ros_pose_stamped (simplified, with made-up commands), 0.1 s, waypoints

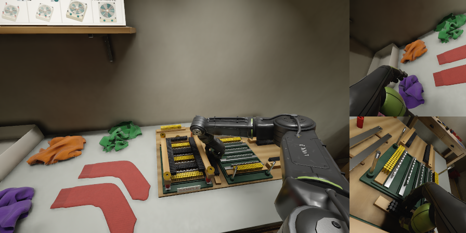R 412 -443 55, 3 6 -100, -46 -89 -7, 18, tips 15 29 124, 24 62 125, 6 63 125, -10 40 66, -21 39 60. L 473 289 263, 0 0 -100, -100 0 0, 96, tips 15 12 123, 21 -106 124, 4 -106 125, -13 -107 122, -28 -104 102. Base. Camera 100 -45 591, 73 -42 -54, -50 -87 0
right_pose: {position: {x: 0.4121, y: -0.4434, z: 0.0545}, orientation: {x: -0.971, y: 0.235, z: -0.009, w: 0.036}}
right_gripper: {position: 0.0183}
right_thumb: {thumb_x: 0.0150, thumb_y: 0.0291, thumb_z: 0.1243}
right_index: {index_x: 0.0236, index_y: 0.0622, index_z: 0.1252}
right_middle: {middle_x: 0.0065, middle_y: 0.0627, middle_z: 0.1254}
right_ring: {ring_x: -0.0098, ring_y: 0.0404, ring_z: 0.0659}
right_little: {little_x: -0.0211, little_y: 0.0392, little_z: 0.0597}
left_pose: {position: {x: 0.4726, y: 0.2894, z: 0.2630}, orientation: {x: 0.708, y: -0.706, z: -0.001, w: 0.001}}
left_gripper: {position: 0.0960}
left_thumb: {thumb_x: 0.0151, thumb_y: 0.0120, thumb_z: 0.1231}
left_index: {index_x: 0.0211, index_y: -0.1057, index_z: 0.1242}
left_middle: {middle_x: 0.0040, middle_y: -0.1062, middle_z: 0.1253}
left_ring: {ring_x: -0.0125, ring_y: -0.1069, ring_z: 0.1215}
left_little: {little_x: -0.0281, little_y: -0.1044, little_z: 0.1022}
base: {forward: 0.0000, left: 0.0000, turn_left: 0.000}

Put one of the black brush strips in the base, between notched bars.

right_pose: {position: {x: 0.4122, y: -0.4434, z: 0.0715}, orientation: {x: -0.973, y: 0.229, z: -0.012, w: 0.034}}
right_gripper: {position: 0.0015}
right_thumb: {thumb_x: 0.0165, thumb_y: 0.0456, thumb_z: 0.1199}
right_index: {index_x: 0.0226, index_y: 0.0547, index_z: 0.1233}
right_middle: {middle_x: 0.0060, middle_y: 0.0575, middle_z: 0.1230}
right_ring: {ring_x: -0.0097, ring_y: 0.0404, ring_z: 0.0608}
right_little: {little_x: -0.0202, little_y: 0.0392, little_z: 0.0564}
left_pose: {position: {x: 0.4724, y: 0.2891, z: 0.2631}, orientation: {x: 0.708, y: -0.706, z: 0.000, w: 0.001}}
base: {forward: 0.0002, left: -0.0001, turn_left: 0.001}
